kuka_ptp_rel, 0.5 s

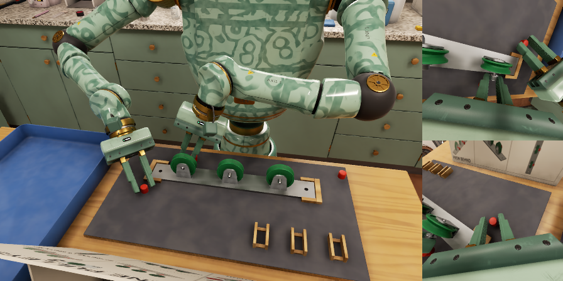R joints 32 61 -54 120 51 -40 29, 470 -193 27, 57 50 -65, 66 -76 0, 26. L joints 71 7 -88 105 80 -90 126, 376 -112 49, 16 -36 -92, 0 -93 36, 16. Torso joints 331. Base. Camera 894 58 522, -76 -16 -62, -19 98 -2

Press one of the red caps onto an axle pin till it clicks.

R: PTP_REL {A1 0.03, A2 -0.03, A3 -0.01, A4 -0.07, A5 0.07, A6 0.01, A7 -0.07}
L: PTP_REL {A1 -0.16, A2 0.25, A3 0.58, A4 -1.38, A5 -0.05, A6 1.16, A7 -2.13}
L: GRIP(0.3)
